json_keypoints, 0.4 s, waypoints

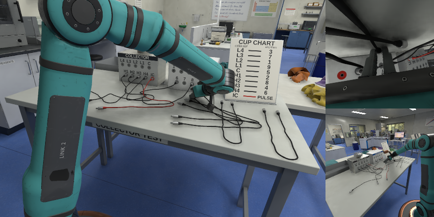R 709 -272 16, 60 56 -58, -68 73 0, 13. Camera -182 -386 364, 86 26 -43, 30 -95 3
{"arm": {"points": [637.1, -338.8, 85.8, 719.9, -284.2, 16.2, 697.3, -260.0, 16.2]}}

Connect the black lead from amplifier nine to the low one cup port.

{"arm": {"points": [635.6, -334.0, 104.2, 714.9, -278.6, 32.5, 701.5, -263.2, 32.5]}}
